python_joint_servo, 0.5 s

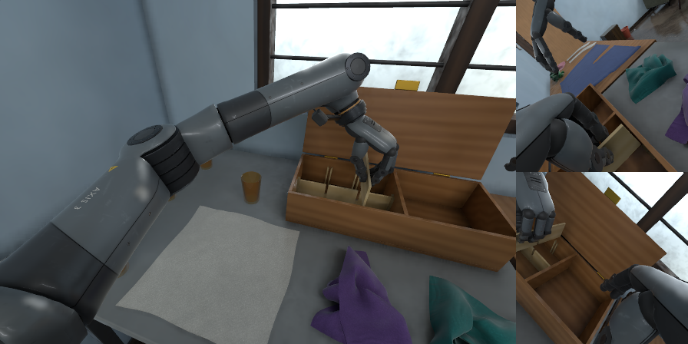R joints 74 103 -51 99 -75 72 -171, 529 -320 227, -1 0 -100, 99 17 -1, 96, tips 17 -13 122, 29 106 123, 6 107 125, -18 107 121. L joints 90 31 -56 69 116 -77 -45, 600 -86 143, 0 -8 -100, 19 98 -8, 0, tips 17 -38 123, 24 -55 125, 6 -52 124, -13 -49 120. Torso joints 446. Base. Head 17 34. Camera 135 26 439, 79 24 -56, 30 -96 0
right.servo_j([1.285, 1.804, -0.889, 1.725, -1.315, 1.252, -2.980])
right.gripper.move(0.096)
right.move_thumb(0.017, -0.013, 0.122)
right.move_index(0.029, 0.106, 0.123)
right.move_middle(0.006, 0.107, 0.125)
right.move_ring(-0.018, 0.107, 0.121)
left.servo_j([1.567, 0.543, -0.980, 1.197, 2.024, -1.343, -0.786])
left.gripper.move(0.000)
left.move_thumb(0.017, -0.038, 0.123)
left.move_index(0.024, -0.055, 0.125)
left.move_middle(0.006, -0.052, 0.124)
left.move_ring(-0.013, -0.049, 0.120)
torso.move(0.446)
base.move(0.000, 0.000, 0.000)
head.move(0.301, 0.600)

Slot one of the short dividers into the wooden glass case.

right.servo_j([1.284, 1.804, -0.890, 1.725, -1.316, 1.250, -2.980])
left.servo_j([1.543, 0.537, -0.975, 1.208, 2.004, -1.334, -0.787])
left.move_thumb(0.020, -0.062, 0.113)
left.move_index(0.023, -0.039, 0.118)
left.move_middle(0.006, -0.045, 0.121)
left.move_ring(-0.013, -0.046, 0.119)
